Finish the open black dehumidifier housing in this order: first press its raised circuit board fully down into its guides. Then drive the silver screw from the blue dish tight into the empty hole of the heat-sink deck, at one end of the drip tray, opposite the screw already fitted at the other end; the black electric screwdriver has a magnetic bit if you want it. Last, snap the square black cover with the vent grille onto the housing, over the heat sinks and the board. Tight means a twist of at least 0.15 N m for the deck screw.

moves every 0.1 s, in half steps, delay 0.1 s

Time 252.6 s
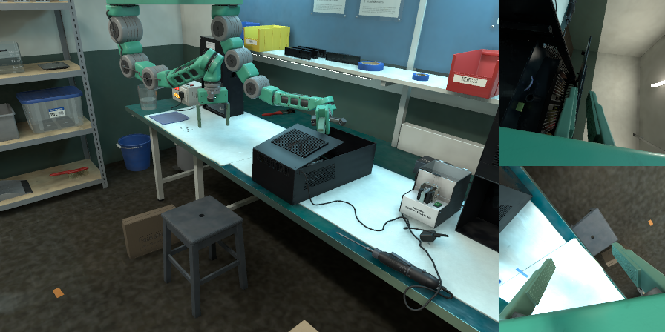C526 R466623597500600500404500474104e397588657 L569622570477517404482403487016e511605690

L501512501504500496500
L501520501509500492500
L503526503509500489500
L503526503509500489500
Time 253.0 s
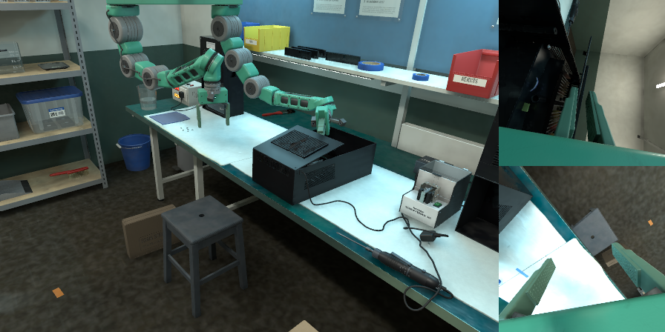C526 R466623597500600500404500474104e397588657 L569624570477521405479404483016e511605690

L504528502509500486500
L504526502509500486500
L504528502510500488500
L503528503509500489500
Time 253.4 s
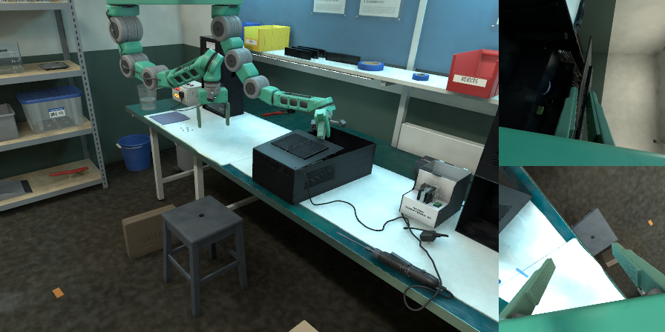C526 R466623597500600500404500474104e397588657 L570629571480529406471407478016e510605690

L504526504509500489500
L507524505509500489500
L514514509
L519504515
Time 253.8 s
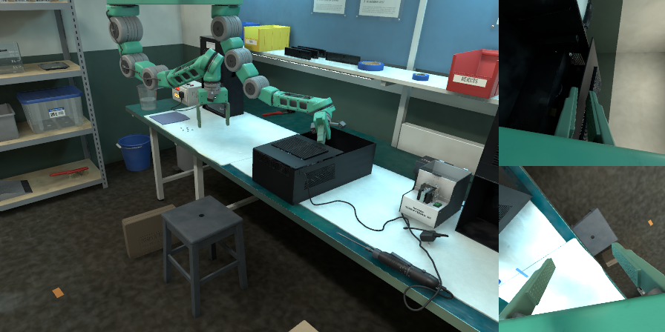C526 R466623597500600500404500474104e397588657 L571634572482536408464411473016e510605690

L523500519
L523502519
L523498516
L522490515
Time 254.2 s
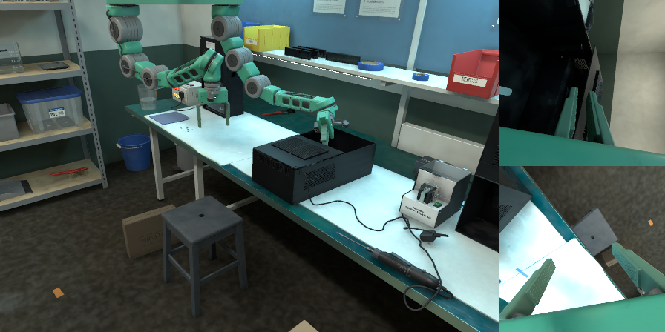C526 R466623597500600500404500474104e397588657 L575635575482536408464411472016e512604691

L517468512
L508452506504500499484
L492452497516500496500
L476468486527500494500
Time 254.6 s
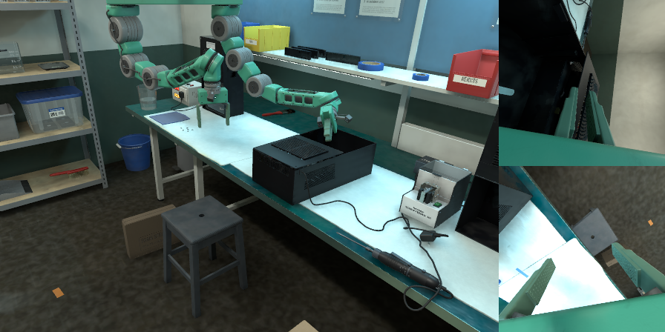C526 R466623597500600500404500474104e397588657 L578628577482538409463412471016e513603691

L467486482536500494500
L464498482540500493500
L462502483540500493500
L462502483541500492500
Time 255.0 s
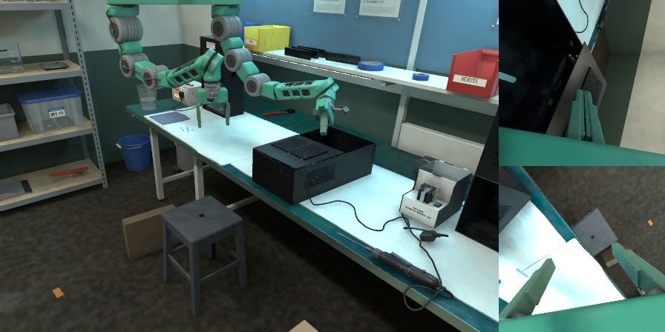C526 R466623597500600500404500474104e397588657 L573626574484556418460421454000e512602687

L462504483541500492500
L464502484541502492500
L464500484540502493500
L465500486540500493500
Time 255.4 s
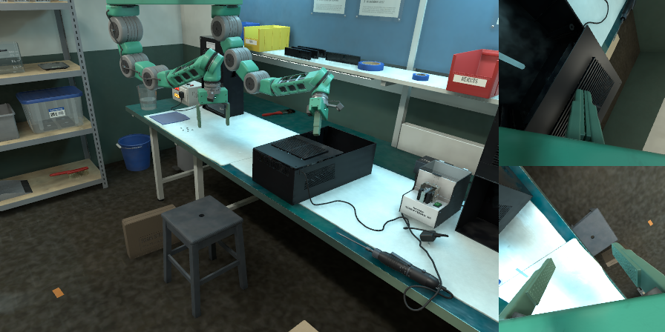C526 R466623597500600499404500474104e397588657 L565626571488578439456441433000e511597680

L464500487541500492500
L461500484541500492500
L451504477534500493500
L443512468527500494500
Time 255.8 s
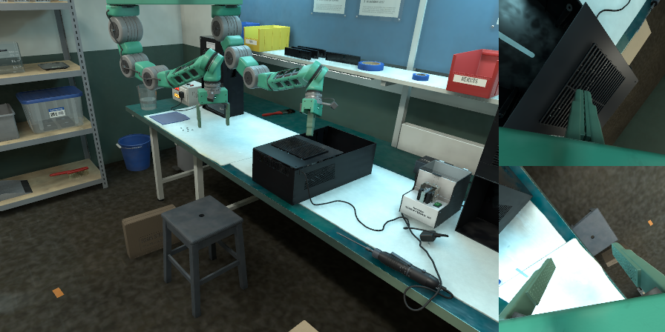C526 R466623597500600499404500474104e397588657 L558626568492592462454463420000e510588669

L445520467519500496500
L456520470
L475512482
hold
